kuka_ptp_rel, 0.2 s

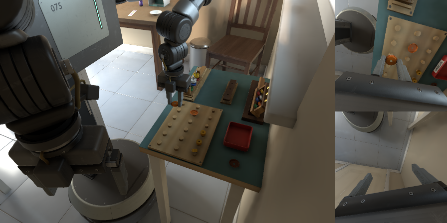R joints 132 47 -126 110 -77 24 -150, 480 -370 273, 0 0 -100, 88 47 0, 110. L joints 98 12 -114 122 -67 -5 111, 398 100 76, 0 0 -100, 100 8 0, 31. Torso joints 690. Camera 696 -455 588, -39 64 -66, 88 48 -5

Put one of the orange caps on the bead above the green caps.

L: PTP_REL {A1 0.93, A2 6.91, A3 -0.87, A4 4.69, A5 -0.44, A6 -1.13, A7 -2.61}
L: GRIP(21.6)
